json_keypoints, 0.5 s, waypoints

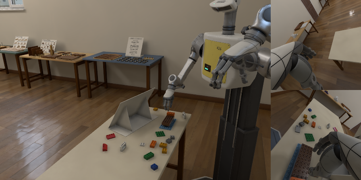R 159 -459 139, -1 -1 -100, 81 58 -1, 48, tips 13 19 134, 26 83 136, 7 83 136, -11 44 71. L 401 450 667, 0 0 -100, -100 0 0, 104, tips 9 10 133, 25 -112 135, 6 -113 135, -11 -113 131. Base. Camera 940 1059 917, -29 -89 -34, -95 32 -2
{"right": {"points": [160.1, -457.6, 259.4, 131.3, -478.6, 139.9, 186.3, -439.1, 138.9], "thumb": [13.4, 19.1, 134.4], "index": [25.9, 82.9, 135.7], "middle": [6.7, 83.0, 135.6], "ring": [-10.8, 43.6, 71.0]}, "left": {"points": [400.8, 449.9, 786.6, 339.3, 449.7, 666.4, 463.0, 449.7, 666.8], "thumb": [8.8, 10.0, 133.1], "index": [24.9, -112.4, 134.9], "middle": [6.5, -112.6, 135.3], "ring": [-11.3, -113.2, 131.3]}, "base": [0.0, 0.0, 0.000]}

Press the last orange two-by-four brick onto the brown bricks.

{"right": {"points": [273.8, -339.8, 285.9, 239.3, -341.0, 166.1, 306.9, -338.8, 165.7], "thumb": [13.2, 19.3, 134.4], "index": [25.9, 83.0, 135.7], "middle": [6.7, 83.3, 135.6], "ring": [-10.8, 43.5, 71.0]}, "left": {"points": [402.0, 450.0, 786.4, 340.3, 449.8, 666.3, 464.0, 449.8, 666.5]}, "base": [0.1, 0.0, 0.000]}
